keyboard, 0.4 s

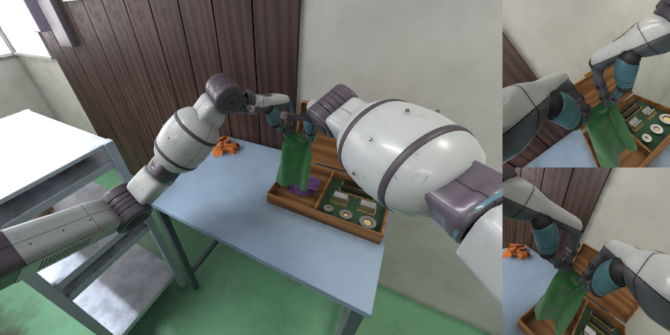R 150 383 636, -7 93 36, 27 -33 91, 0, tips 17 54 152, 31 63 155, 6 70 152. L 87 380 674, 35 93 10, -69 33 -64, 0, tips 17 -55 151, 31 -59 154, 6 -72 152. Base. Camera 1554, -5 61 79, 100 8 0

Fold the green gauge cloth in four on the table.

R> a3 f2 s28 L> a2 f2 s28
